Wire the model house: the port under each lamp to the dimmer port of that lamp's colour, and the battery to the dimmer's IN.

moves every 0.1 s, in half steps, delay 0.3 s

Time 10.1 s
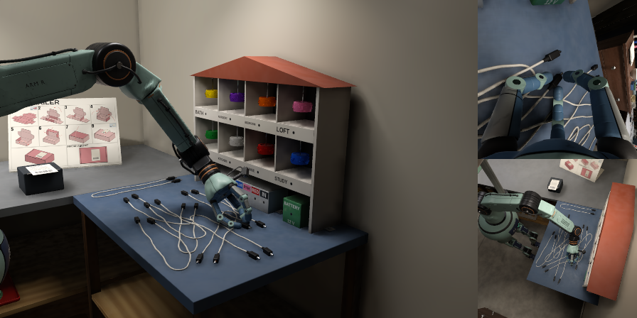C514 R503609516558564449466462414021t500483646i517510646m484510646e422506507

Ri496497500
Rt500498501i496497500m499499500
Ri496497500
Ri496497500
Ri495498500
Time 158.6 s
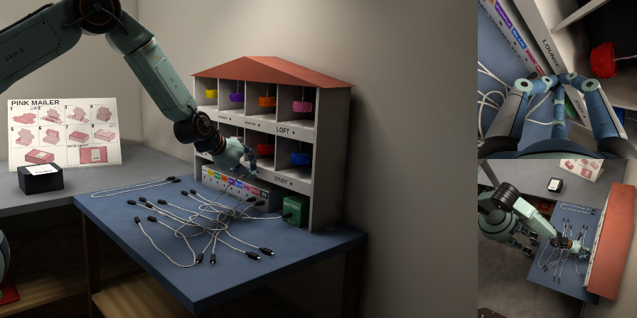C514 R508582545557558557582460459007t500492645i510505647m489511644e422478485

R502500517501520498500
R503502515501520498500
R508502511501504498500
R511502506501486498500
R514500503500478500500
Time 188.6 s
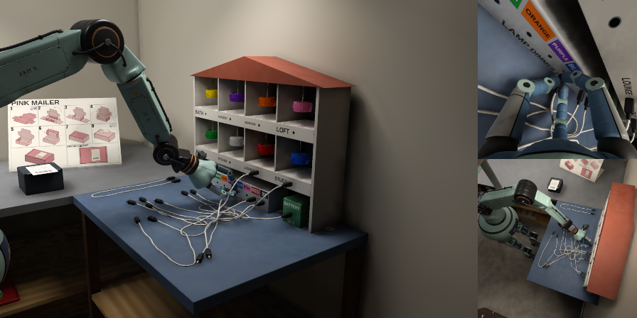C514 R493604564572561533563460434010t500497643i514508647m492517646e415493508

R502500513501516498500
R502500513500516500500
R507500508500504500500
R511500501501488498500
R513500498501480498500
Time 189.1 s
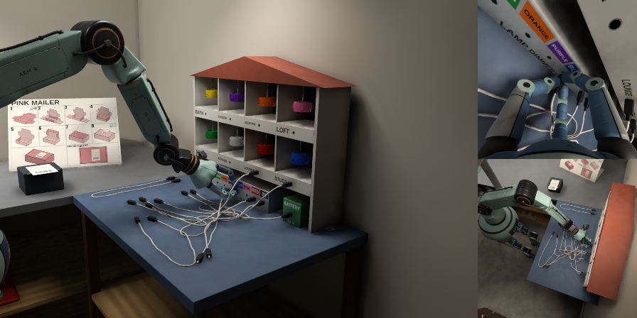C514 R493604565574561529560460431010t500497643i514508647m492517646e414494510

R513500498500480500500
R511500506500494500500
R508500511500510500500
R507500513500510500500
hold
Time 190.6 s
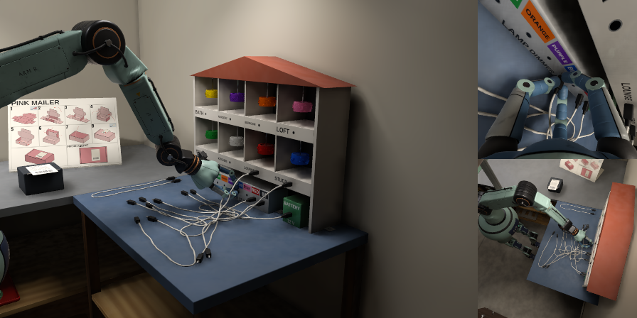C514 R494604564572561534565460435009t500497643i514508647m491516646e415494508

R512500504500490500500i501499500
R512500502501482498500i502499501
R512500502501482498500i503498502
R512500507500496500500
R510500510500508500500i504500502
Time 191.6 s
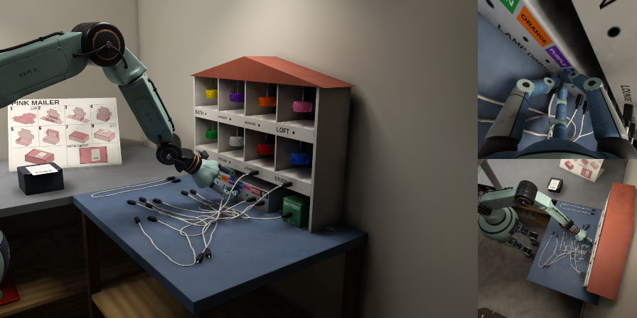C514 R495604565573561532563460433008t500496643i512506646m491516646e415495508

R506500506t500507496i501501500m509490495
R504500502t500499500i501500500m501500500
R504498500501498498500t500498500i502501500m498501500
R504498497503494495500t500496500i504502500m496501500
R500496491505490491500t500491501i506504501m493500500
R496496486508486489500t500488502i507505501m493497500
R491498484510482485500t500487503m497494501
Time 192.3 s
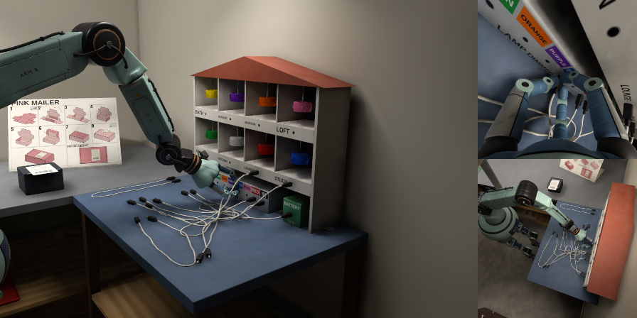C514 R495604565573559534563459434012t500493644i513506646m489518646e416494508

R485500481510478482500t500494502i500501500m499494500
R484498480510478482500
R487498482510482485500m500497500
R491500491507488492500
R497500496502496496500
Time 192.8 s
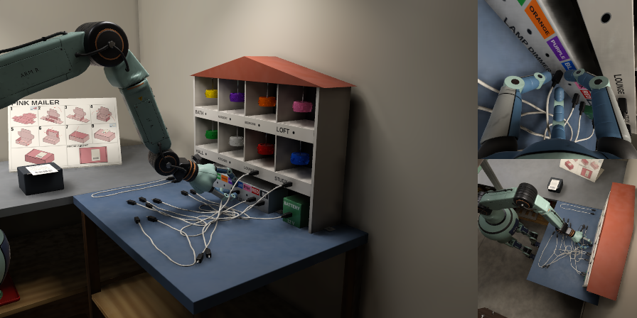C514 R492603561574547549567456441025t500480646i518510647m483512647e419495504

hold
hold
hold
R492494493t500501500i499500500
R483486486
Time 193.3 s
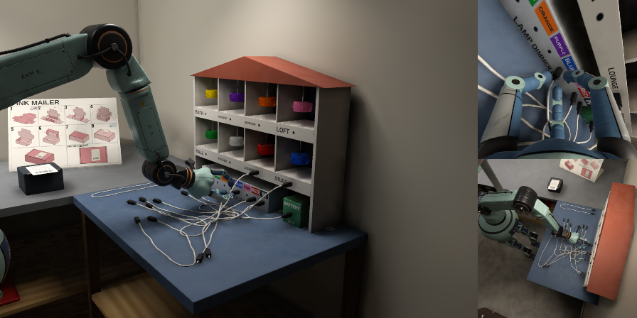C514 R491602560572541556569454444023t500480646i517510647m483510647e421496503

R479476480500502500500
R480466473502508501500
R486454458503526504500
R491446445503544506500
R496444441502558508500
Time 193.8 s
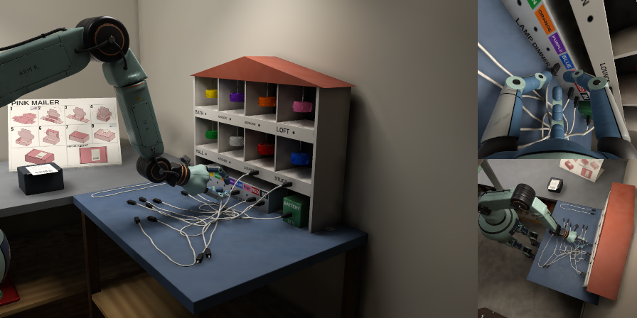C514 R487597555574540554567455442022t500481646i516510647m483510647e419490501

R500450441504564509500
R501458444505566507500
R501462444504568509500
R503474445504568509500
R503486445506568510500
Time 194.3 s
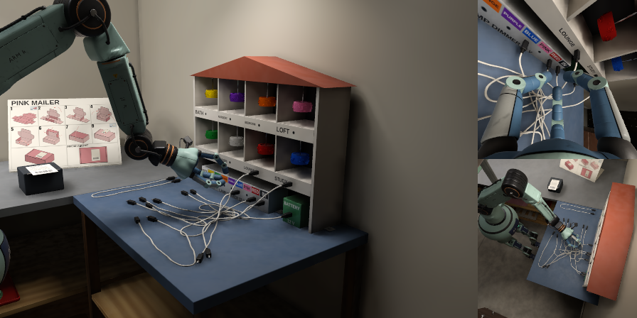C514 R487583537589545509528461412022t500481646i516510647m483510647e408476502

R503500445506568510500
R504508446504568509500
R505516444504568509500
R504520446504566509500
R505522444504566509500
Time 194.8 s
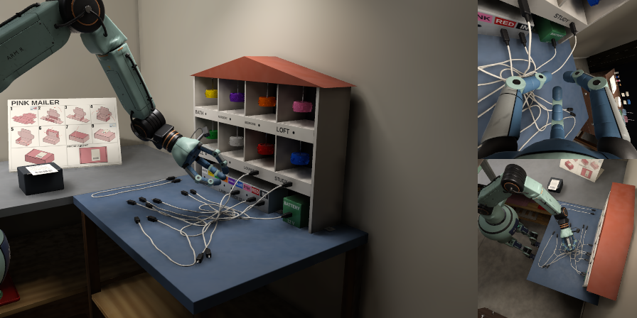C514 R487581522577552463479466408022t500481646i516510647m483510647e406478505

R506524442504566509500
R508524439505564507500
R507526436505564507500
R509528430507566508500
R508532422504564509500
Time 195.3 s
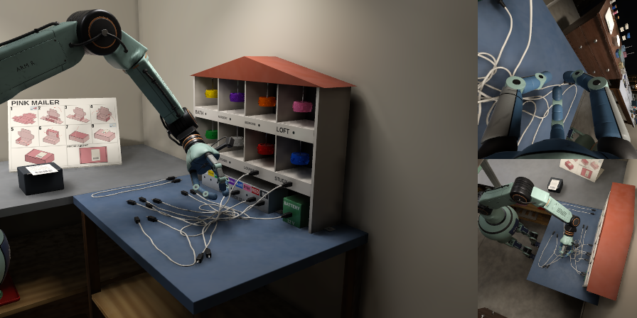C514 R487587505538560429432466435022t500481646i516510647m483510647e417491505

R506538417502554508500
R506542417503542506500
R504536434504524502500
R502530454
R499518477
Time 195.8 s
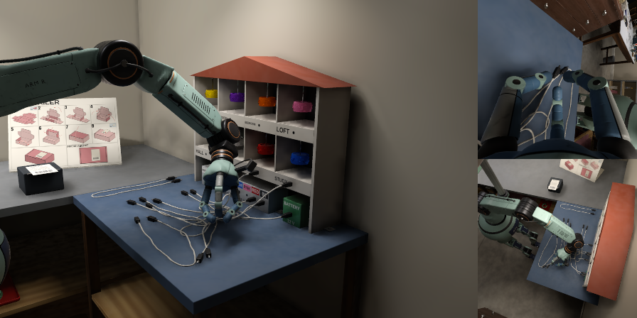C514 R488597484493564424411462476022t500481646i516510647m483510647e431507495

hold
R500500500
hold
hold
hold
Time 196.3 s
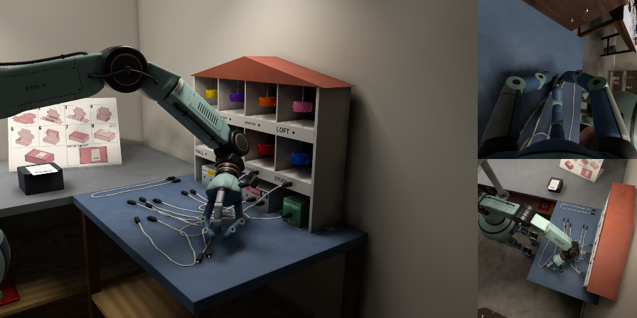C514 R488601478490565424410462480022t500481646i516510647m483510647e433508492

R490500485512500499500
R477502472524502497500
R472500464532504495500
R471500466532504495500
R469502465532504495500
R469510465527504496500
R477520472517502498500
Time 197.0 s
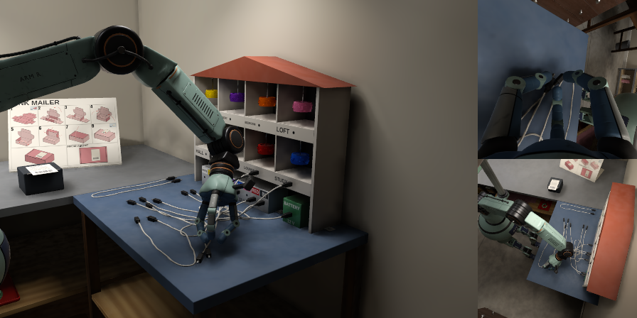C514 R483602472491577437409468475022t500481646i516510647m483510647e431491484

R487532482
R496532491
R499528497
hold
R498508499
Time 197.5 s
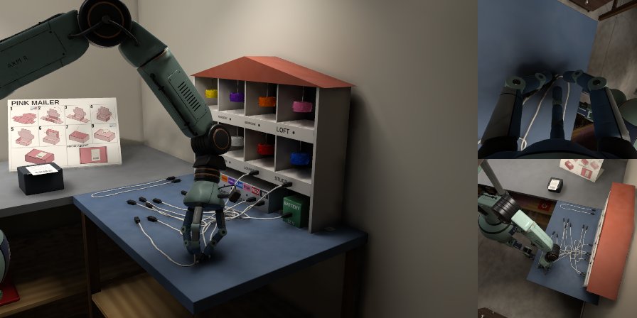C514 R477608466492587451407475472022t500481646i516510647m483510647e430486478

Rt500498501
Rt500497501
Rt500497502m498499501
hold
Rt500496502
Rm498498501
Rt500507501i497498500m508494500
Rt500512501m519488491
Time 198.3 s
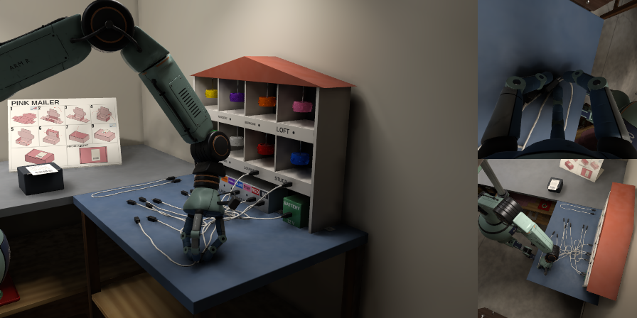C514 R477609466492587451407476472020t500483646i516510647m485510646e431486478

Rm517489491
Rt500504501m512490492
Rm509487492
Rm508486493
Rm507487493
hold
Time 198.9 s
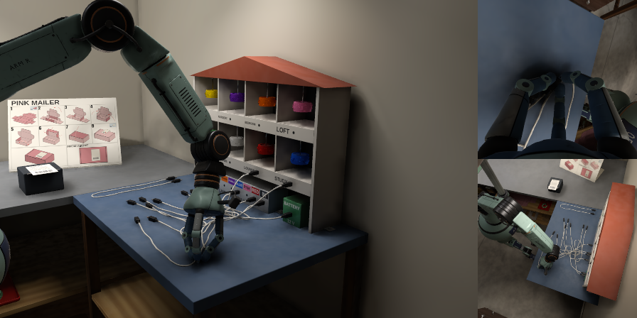C514 R478609466493587451407476472011t500489649i513508647m492510646e431486478

Rt500502500
Rm507487494
hold
Rm507488494
hold
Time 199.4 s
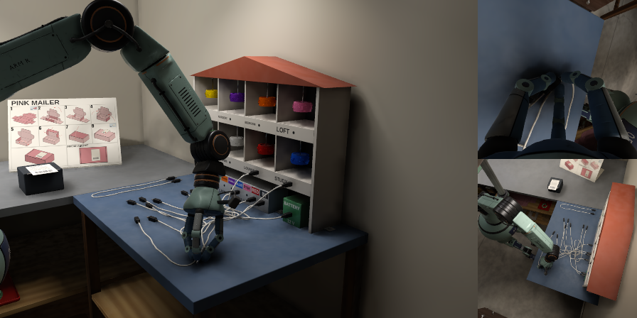C514 R478608466493587451407476472011t500488649i513508647m491509646e431486478

R496508495
R490502497496496503500t500502500
R482496499494492503500
R469496503492484502500m507490494
R464498508495478502500t500506498
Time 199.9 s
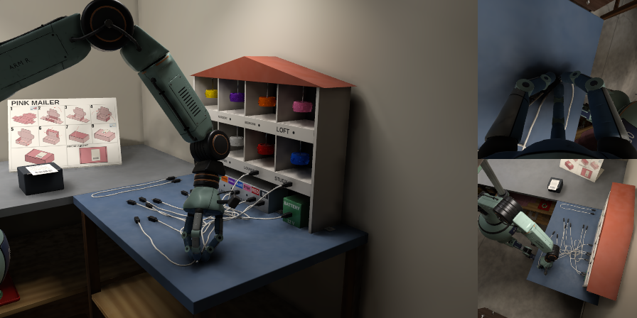C514 R477608466493586450408476471012t500486650i513508647m490508646e430486478

R467502507502480501500m506492495
R475508505508486502500
R486508501506494501500
Rt500505498
hold
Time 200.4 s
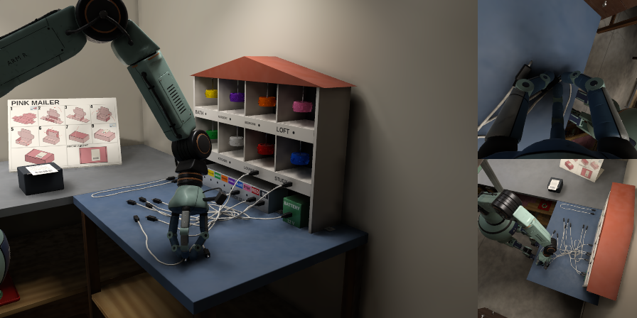C514 R469608467500586449413475457012t500486651i513508647m490507646e426480481

hold
Rm507492495
Rt500507496i498498500m509494495
Rt500494495i504502500m493503500
Rt500492495i504502500m491503501
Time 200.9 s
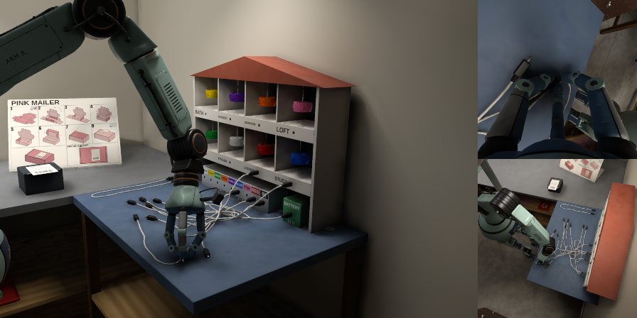C514 R469608467501586450414475456012t500486650i513508647m490507646e426480481

Rt500491496m490502501
Rt500494498m495501501
Rt500498500i498499499m501499499
Rt500511497i485491492m514491493
Rt500525489i470483478m530482479
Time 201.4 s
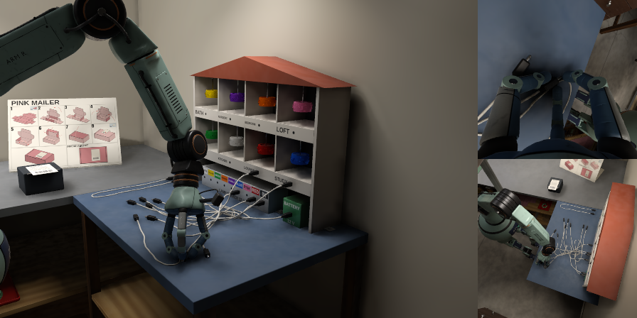C514 R469609467500586450414475456025t500478644i517510647m483510646e426480481

Rt500534478i462478461m539478461
Rt500528482i472484472m531480469
Rt500520488i478488480m523482477
Rt500488508i515511509m485502507
hold
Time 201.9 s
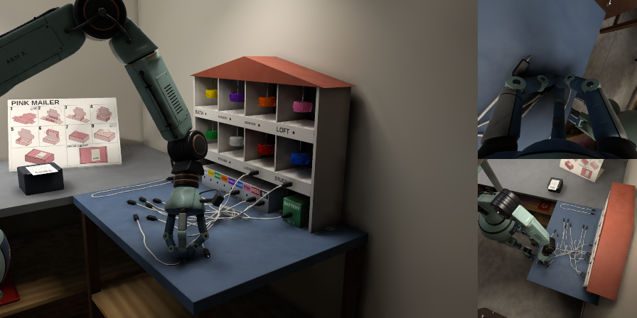C514 R469609467500586450414475456000t500492639i502499638m499508640e426480481

R500498500t500491506i514510508
R501486503498500499500m487500504
R503472511494498499500t500499500m488501504
R510468528480494498500m494500501
R516478545469490499500m499500500
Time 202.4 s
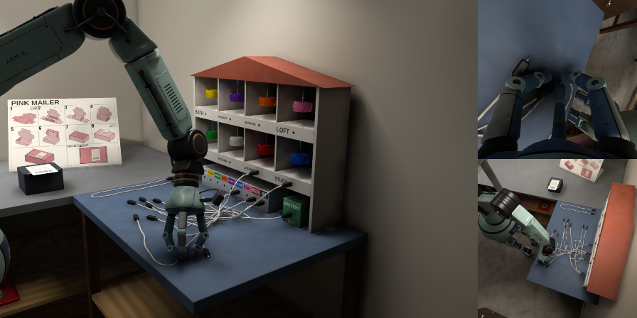C514 R469607467500586449414475456020t500481647i516509646m487510646e425479481

R520488552463488496500m501499500
R519496549463486496500m502499500
R518498546471484498500
R518498546480484498500
R518496542491488500500
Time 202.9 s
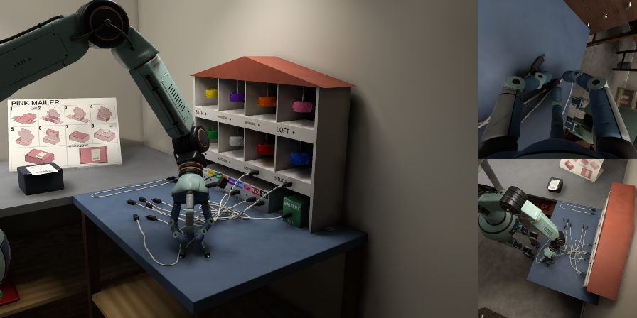C514 R473602479509568427418464456023t500481647i516509647m483509647e424488493

R517496536500492500500
R509498521
R503500506
hold
hold
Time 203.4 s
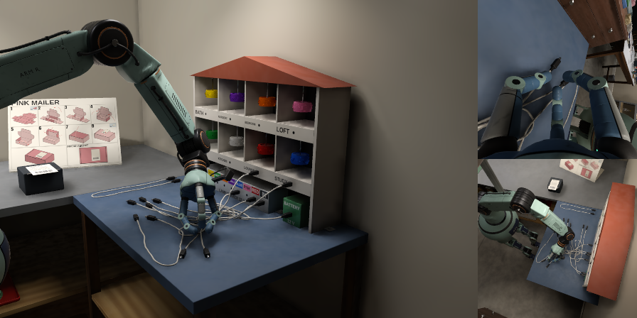C514 R477601487515564425421462452022t500481647i516509647m483509647e423494499

hold
R504502480500496500500
R508506459500492500500
R511512449500490500500
R511520449500488500500
R509526466
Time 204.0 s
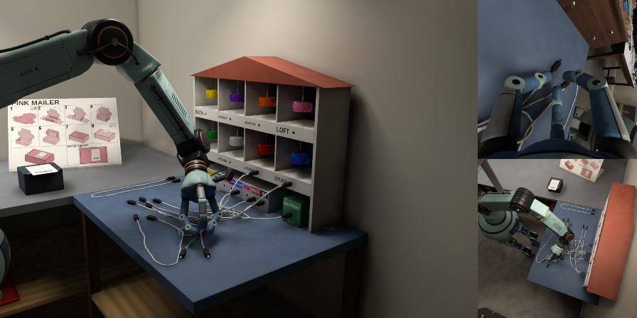C514 R479602481518564425423462449022t500481647i516509647m483509647e424493497

R503528486
R502526496
R501524498
hold
hold
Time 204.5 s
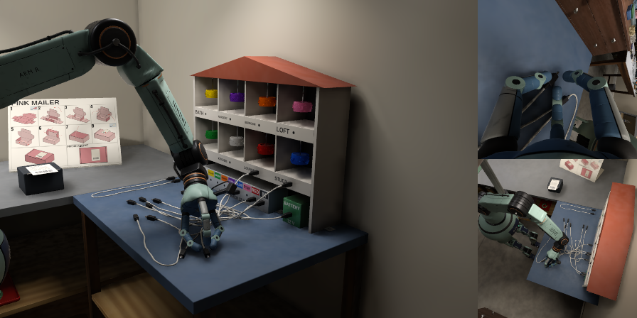C514 R481608475521564426425462445022t500481646i516509647m484509647e426495495

hold
Rt500498501
Rm498499500
Rt500497502
hold
Rm498499500
R497508496t500508501i497498500m508494500
Rt500526489m519488491
Rt500524489m517489491
Rt500517491m513487490
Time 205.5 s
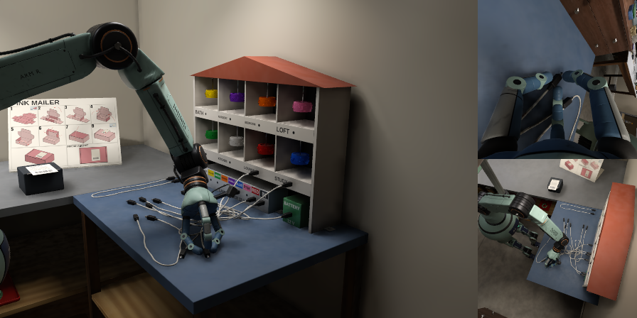C514 R481609476522564426425462445018t500484646i516509647m485509647e427496495

Rt500512493m512482490
hold
hold
hold
hold
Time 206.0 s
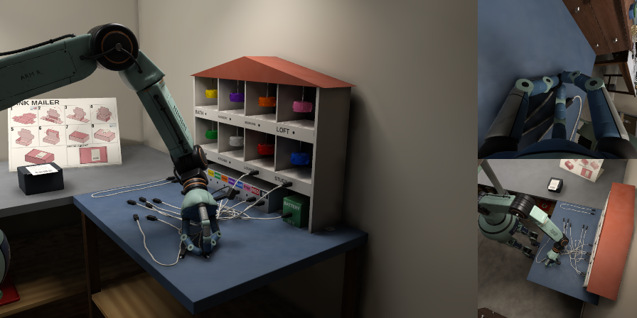C514 R480610475521564426425462445010t500494644i513507647m490513647e427496495

hold
R499484502
R501470503500498500500
R507458508500490500500
R515450515500480500500
R523444524498468499500
R532438533498458499500
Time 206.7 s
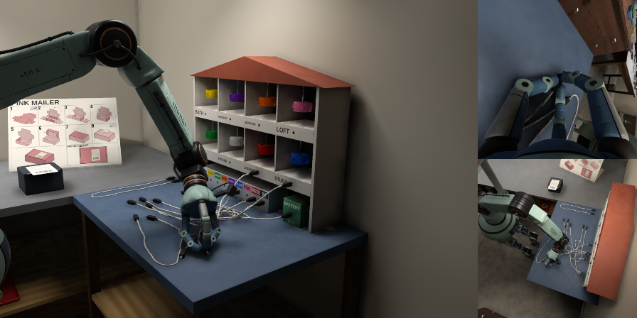C514 R481605476522564427426462444010t500494644i513507647m490513647e425492494

R538436539499448497500
R541436538499444497500
R540438535499442497500
R537442533497440496500
R535446532497440496500
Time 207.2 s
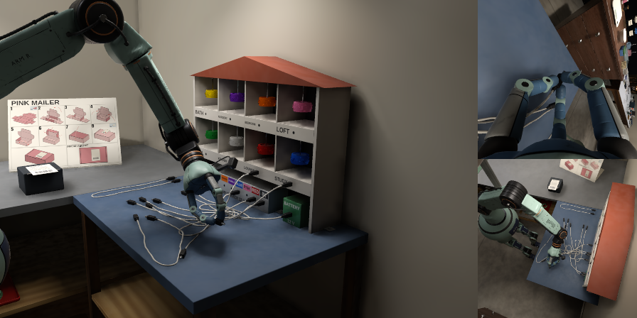C514 R490589484548564440451462421010t500494644i513507647m490513647e417477492

R537444533498440495500
R536446531498440492500
R537446529498440492500
R538444530499442490500
R539444533499444490500
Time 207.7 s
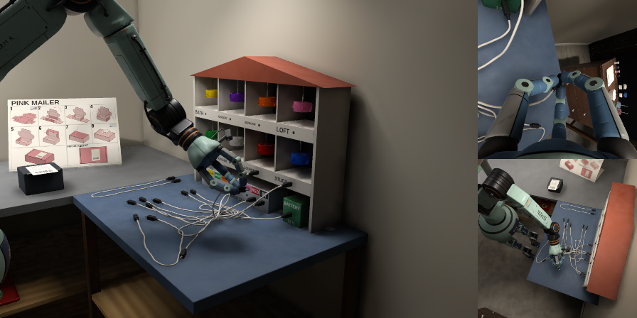C514 R501574494575560474499461408010t500494644i513507647m490513647e410464483

R539444533500446491500
R541442534500450491500
R544442533500456496500
R545446534500462500500
R545452534498474504500
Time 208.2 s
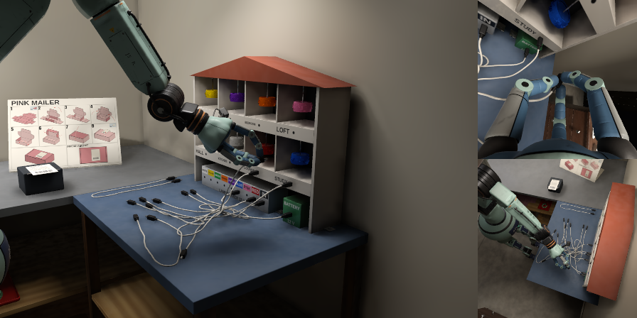C514 R511559504583554515542458419010t500494644i513507647m490513647e408457473

R543462534496484507500
R536478531497490510500
R529494522497496510500
R520500513496500507500
R511500506
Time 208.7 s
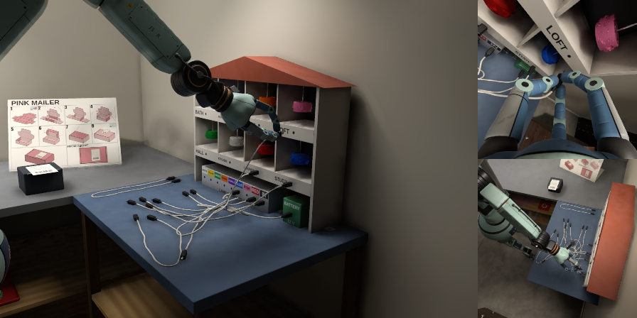C514 R522546514575556535562459434010t500494645i513507647m490513647e410458470

hold
hold
hold
hold
R496498498492506502500
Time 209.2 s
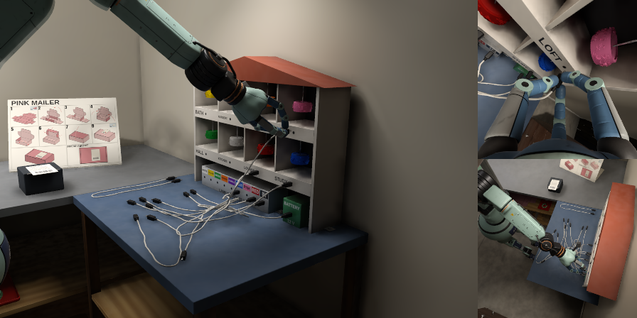C514 R526547517572560534564460435010t500494645i513507647m490513647e412460471

R495496497483512502500
R496496500482510504500
R496500500484508505500
R499500497488504509500
R498500499493500512500
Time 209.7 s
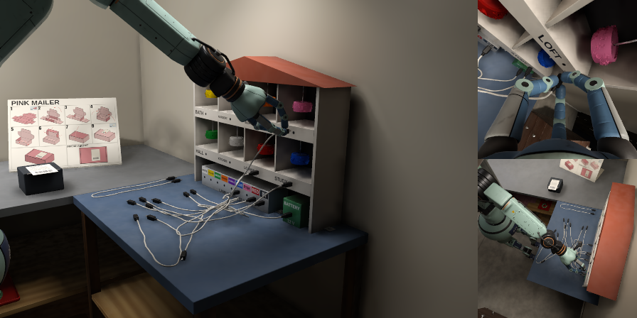C514 R525546516573564524561455435010t500494645i513507647m490513647e411459473

R498500499499496511500
R500500500502492508500
R500500500506490506500
R502498501509490505500
R502498501510488503500
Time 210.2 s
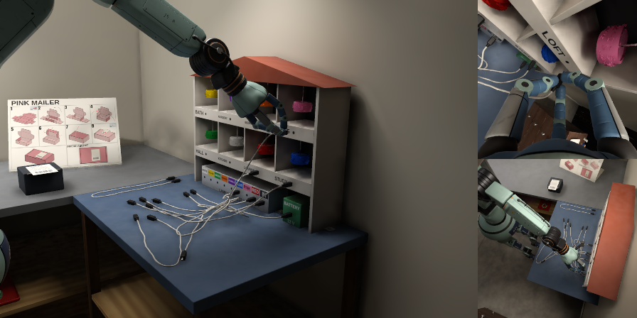C514 R524546516566571522566458438010t500494645i513507647m490513647e411460473

R504498502509488500500
R505500503510490499500
R509498505509490496500
hold
hold
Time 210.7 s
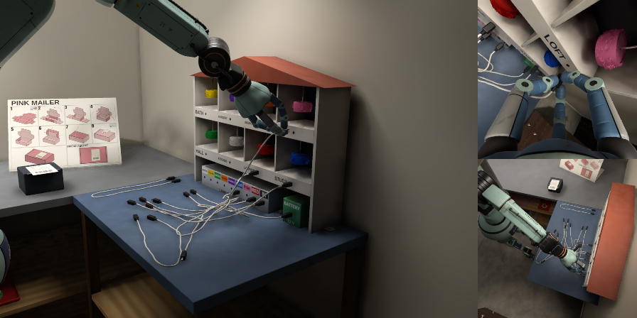C514 R525546516563570535572464441010t500494645i513507647m490513647e413460471

hold
hold
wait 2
R504502502503500499500
R507506504504500497500
R509506505
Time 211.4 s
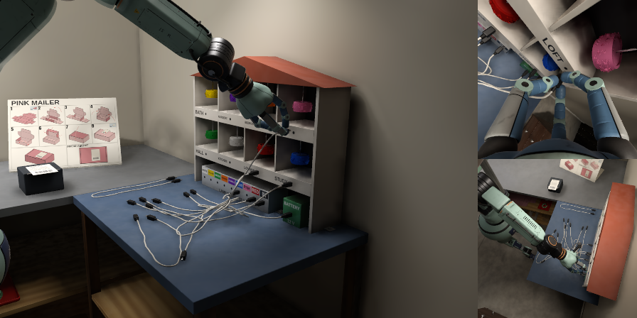C514 R526546517563568536573463442010t500494645i513507647m490513647e413461470

R506504506
R506502506
R507500504
R507500504
R507500504500498500500
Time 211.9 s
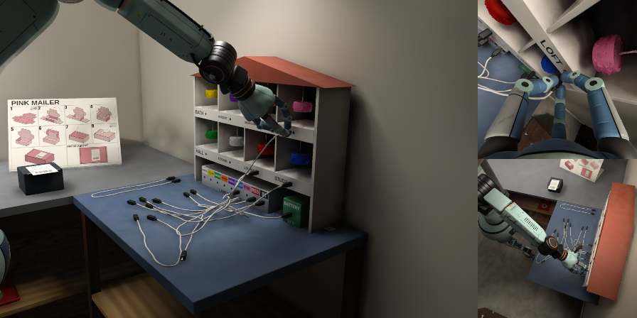C514 R528547518564567537573464442010t500494645i513507647m490513647e415462471

R508500502500494500500
R509500500500492500500
R505500503500498500500
R502502508500508500500
R501502510500514500500
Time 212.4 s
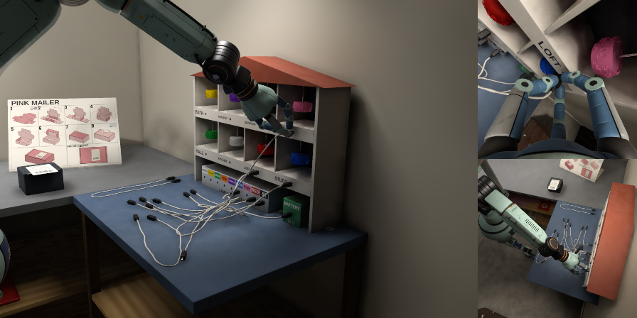C514 R529547518562567540575464444010t500493645i513507647m489512647e416464470

R503500511500514500500
R506500506500502500500
R511500501501490498500
R513502498501484498500
R512502499501484498500
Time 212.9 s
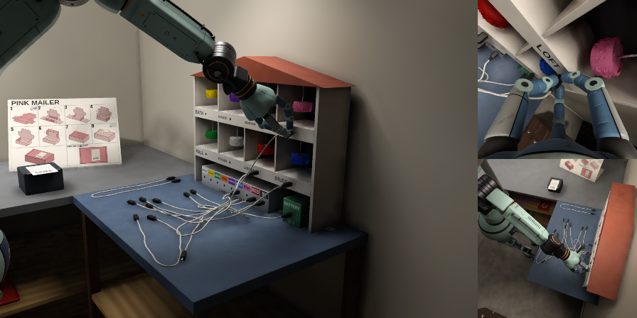C514 R529547519565568535571464439010t500493645i513507647m488511647e416464472

R511502506500496500500
R508500511500510500500
R504500514498516499500
R503500511498514499500i501501500
R507502508500504500500i503501501
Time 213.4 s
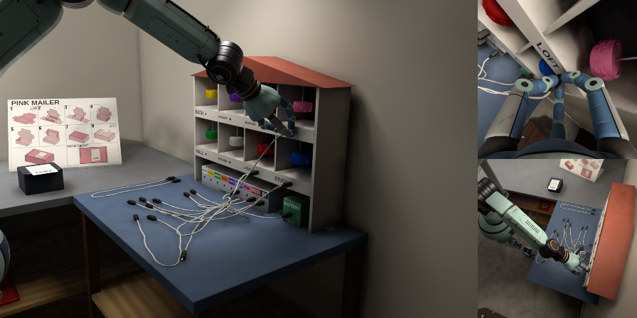C514 R530547519563567539574464443009t500493645i513507646m488511647e417465471

R510502503501492498500i504502502
R513502500501484498500i506503503
R515500501500484500500i507504503
R512502507500496500500i509505504
R509502512501508498500
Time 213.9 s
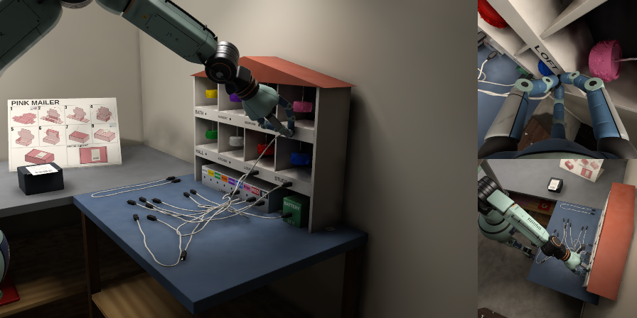C514 R530547519563567538574463443009t500493644i512507646m487511647e417465471

R509502512501508498500
Ri503503501
R510502510i505505502
Ri507507503
Ri510509505
